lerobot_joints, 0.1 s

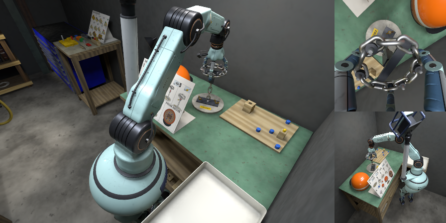R joints -59 35 72 -3 62 -12, 323 543 248, 6 15 -99, 30 94 17, 123, tips 0 -71 149, 59 36 150, -59 36 149. Torso joints 310. Base. Camera 144 -386 738, -7 75 -66, 100 9 -1
{"j1.pos": -59.2, "j2.pos": 34.6, "j3.pos": 71.8, "j4.pos": -3.4, "j5.pos": 61.5, "j6.pos": -12.0, "grip.pos": 87, "thumb_x.pos": 0.0, "thumb_y.pos": -70.8, "thumb_z.pos": 149.0, "index_x.pos": 59.0, "index_y.pos": 35.5, "index_z.pos": 149.8, "middle_x.pos": -59.4, "middle_y.pos": 35.8, "middle_z.pos": 149.1, "t1.pos": 310.2, "forward.pos": 0.0, "left.pos": 0.0, "turn_left.pos": 0.0}

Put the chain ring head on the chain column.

{"j1.pos": -59.3, "j2.pos": 34.6, "j3.pos": 72.4, "j4.pos": -3.5, "j5.pos": 60.8, "j6.pos": -11.9, "grip.pos": 76, "thumb_x.pos": 0.0, "thumb_y.pos": -41.5, "thumb_z.pos": 151.1, "index_x.pos": 18.3, "index_y.pos": 14.0, "index_z.pos": 148.8, "middle_x.pos": -17.3, "middle_y.pos": 12.7, "middle_z.pos": 148.1, "t1.pos": 310.3, "forward.pos": 0.0, "left.pos": -0.1, "turn_left.pos": 0.0}
